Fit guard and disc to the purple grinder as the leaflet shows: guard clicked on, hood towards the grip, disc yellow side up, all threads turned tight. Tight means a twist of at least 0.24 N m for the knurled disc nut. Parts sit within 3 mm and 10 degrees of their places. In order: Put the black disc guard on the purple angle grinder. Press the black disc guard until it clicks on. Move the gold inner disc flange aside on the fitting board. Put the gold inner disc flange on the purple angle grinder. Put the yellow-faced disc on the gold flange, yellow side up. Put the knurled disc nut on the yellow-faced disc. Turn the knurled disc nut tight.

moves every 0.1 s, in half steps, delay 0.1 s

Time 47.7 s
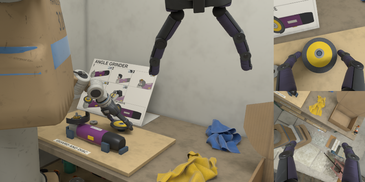C516 R522517367517593532598488483126t500426646i500574647e527455296 L484617549543579543571501429100t500558646i500442646e408544487

Lt500499500i500506500
Lt500498500i500506500
Lt500497500i500500501
Lt500496501i500508501
Lt500491501i500517501
Lt500487501i500525500
Li500523499
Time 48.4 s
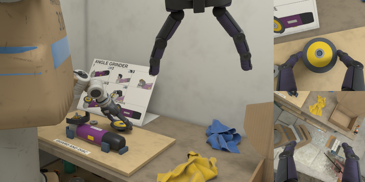C516 R522517367517593532598488483126t500426646i500574647e527455296 L484617549543579543571501429093t500556646i500447647e408544487

Lt500485500i500523499
L498494498
L498482498
L496468498500498498500
L488454495e474494504
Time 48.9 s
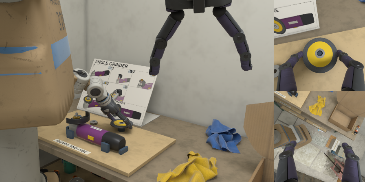C516 R522517367517593532598488483126t500426646i500574647e527455296 L483614550543579543571500430093t500556646i500447647e407544487

L477444490498496496500e462492501
L461428485495494492500e447490493
L442416479493492491500e434488484
L419420473491490491500e423484475
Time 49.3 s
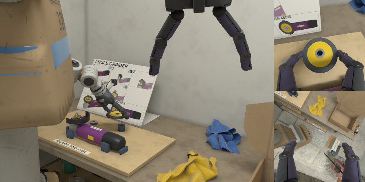C516 R522517367517593532598488483126t500426646i500574647e527455296 L477602547544579543573496432093t500556646i500447647e399542486

L405436468491490491500e419482467
L392454463491490491500e412476456
L390474462491490491500
L392500461491490491500
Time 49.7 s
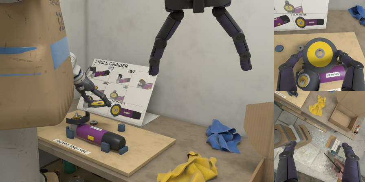C516 R522517367517593532598488483126t500426646i500574647e527455296 L454590539547578541578486439093t500556646i500447647e376537475

L403522467493492491500
L423530475493494493500
L448524483496496496500
L473512490
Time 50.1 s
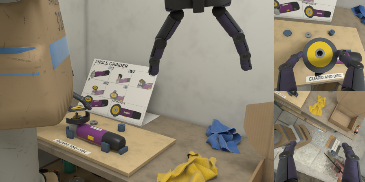C516 R522517367517593532598488483126t500426646i500574647e527455296 L439595534549577540579479443093t500556646i500447647e369534465

L491502495500498500500
L498498498
hold
hold
L496500498
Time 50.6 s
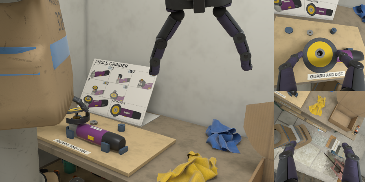C516 R522517367517593532598488483126t500426646i500574647e527455296 L437596534549577540580479444093t500556646i500447647e368534462

L496506498
L496508500
L498508500
L500508498
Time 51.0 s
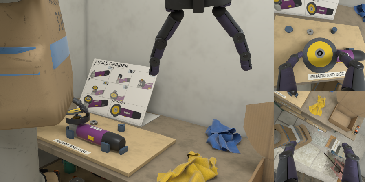C516 R522517367517593532598488483126t500426646i500574647e527455296 L437598534549577540580479444093t500556646i500447647e368534462

L500508496
L498506498
L498506498
L498508498
